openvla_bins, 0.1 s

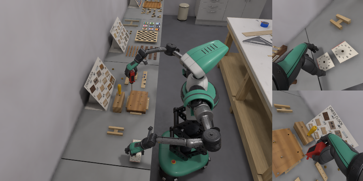R -38 -125 1707, -1 73 69, -92 26 -28, 36, tips 16 21 124, 21 71 125, 4 72 125, -12 70 122, -28 68 109. L -5 416 1334, -1 73 68, 99 9 -9, 84, tips 15 3 125, 24 -96 125, 6 -96 125, -10 -40 66, -21 -39 60. Base. Camera 2155, 1 -73 -68

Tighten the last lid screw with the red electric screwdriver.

129 129 129 128 128 128 55 128 128 128 128 128 128 128 128 128 128 128 128 128 128 128 128 128 128 128 128 128 221 128 128 128 128 128 128 128 128 128 128 128 128 128 128 128 128 128 128
